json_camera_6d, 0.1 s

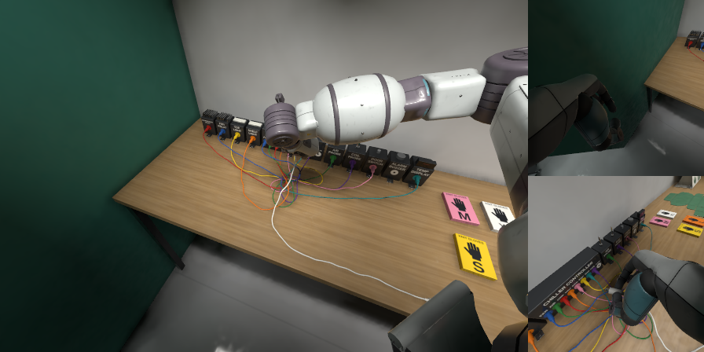R 105 -83 746, -23 19 95, 97 14 20, 0, tips 25 44 133, 27 72 135, 9 56 78. L -568 64 234, 21 70 68, 61 45 -65, 6, tips 24 -40 133, 26 -77 135, 9 -54 93. Base. Head -27 47. Camera 655, 0 -68 -73
{"right": {"position": [0.105, -0.083, 0.746], "rotation": [0.091, -0.972, 0.219, 0.970, 0.136, 0.202], "gripper": 0.000, "thumb": [0.025, 0.044, 0.133], "index": [0.027, 0.072, 0.135], "middle": [0.009, 0.056, 0.078]}, "left": {"position": [-0.568, 0.064, 0.234], "rotation": [0.762, -0.556, 0.332, 0.613, 0.451, -0.649], "gripper": 0.006, "thumb": [0.024, -0.040, 0.133], "index": [0.026, -0.077, 0.135], "middle": [0.009, -0.054, 0.093]}, "base": [0.000, 0.000, 0.000], "head": [-0.470, 0.821]}

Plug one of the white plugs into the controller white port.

{"right": {"position": [0.147, -0.068, 0.784], "rotation": [0.189, -0.961, 0.202, 0.964, 0.220, 0.147], "gripper": 0.000, "thumb": [0.026, 0.051, 0.131], "index": [0.028, 0.065, 0.132], "middle": [0.009, 0.056, 0.078]}, "left": {"position": [-0.568, 0.064, 0.234], "rotation": [0.762, -0.556, 0.333, 0.613, 0.450, -0.650], "gripper": 0.006, "thumb": [0.024, -0.040, 0.133], "index": [0.026, -0.077, 0.135], "middle": [0.009, -0.054, 0.093]}, "base": [0.000, 0.000, -0.001], "head": [-0.470, 0.821]}
